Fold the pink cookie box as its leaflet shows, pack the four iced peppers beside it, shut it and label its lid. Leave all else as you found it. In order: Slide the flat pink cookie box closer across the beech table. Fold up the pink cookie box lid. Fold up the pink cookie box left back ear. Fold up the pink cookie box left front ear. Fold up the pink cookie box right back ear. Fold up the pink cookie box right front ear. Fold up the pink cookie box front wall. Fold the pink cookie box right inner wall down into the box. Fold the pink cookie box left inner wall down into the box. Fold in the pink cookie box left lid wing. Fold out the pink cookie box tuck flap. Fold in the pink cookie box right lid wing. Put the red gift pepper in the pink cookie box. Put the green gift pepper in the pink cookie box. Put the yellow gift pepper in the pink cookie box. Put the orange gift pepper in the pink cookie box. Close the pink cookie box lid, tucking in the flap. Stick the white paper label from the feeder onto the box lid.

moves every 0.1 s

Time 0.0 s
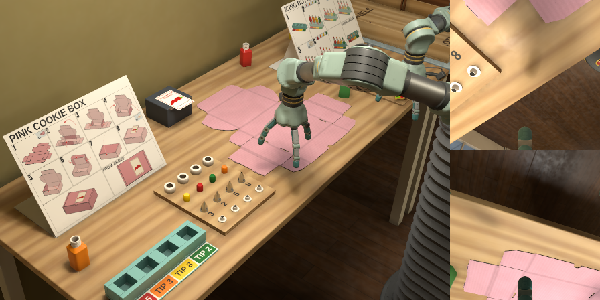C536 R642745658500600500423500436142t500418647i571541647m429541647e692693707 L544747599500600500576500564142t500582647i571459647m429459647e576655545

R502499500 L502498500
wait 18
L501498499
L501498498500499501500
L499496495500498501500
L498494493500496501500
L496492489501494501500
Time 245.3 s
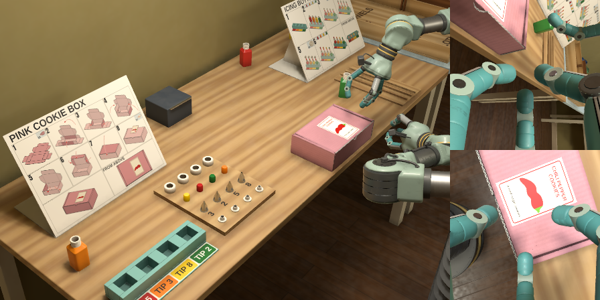C536 R604736649459588476495524597059t500463647i532519647m468519647e697684679 L625745618471534590478407528021t500519647i516491647m484491647e591713519

hold
hold
hold
hold
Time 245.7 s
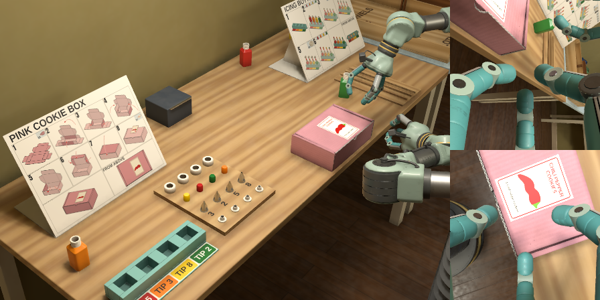C536 R605735650459588476495524597059t500463647i532519647m468519647e698684679 L625745618471534590478407528021t500519647i516491647m484491647e591713519

hold
hold
hold
hold
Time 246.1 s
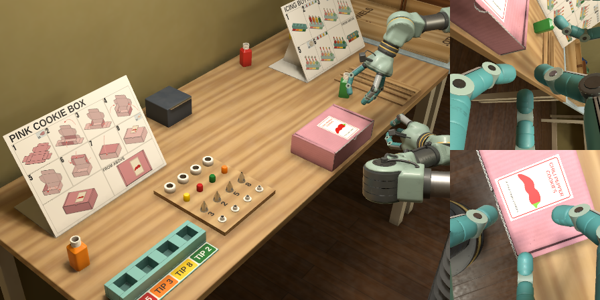C536 R605735650459588476495524597059t500463647i532519647m468519647e698683679 L625745618471534590478407528021t500519647i516491647m484491647e591713519

hold
hold
hold
hold
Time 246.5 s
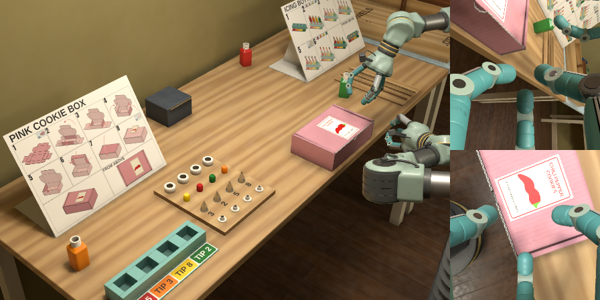C536 R605735650459588476495524597059t500463647i532519647m468519647e698683679 L625745618471534590478407528021t500519647i516491647m484491647e591713519

done
